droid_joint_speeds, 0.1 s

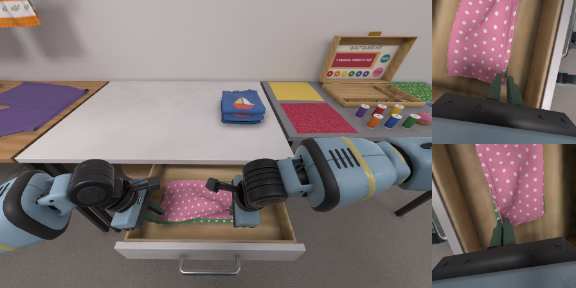R joints 124 29 -105 120 68 -67 5, 455 -50 747, 22 18 -96, 97 -1 23, 2. L joints 84 53 -62 123 73 -75 -30, 444 162 735, 9 -39 -92, -99 1 -10, 13. Torso joints 294. Base. Head 0 42. Camera 232 0 1201, 74 0 -67, 0 -100 0

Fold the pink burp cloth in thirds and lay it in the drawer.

[0.00, 0.09, -0.06, 0.05, -0.11, 0.03, 0.01, 1.00, -0.01, 0.00, 0.00, -0.01, 0.00, 0.01, -0.01, 0.88, 0.002, 0.000, 0.000, 0.00, 0.00, 0.00]
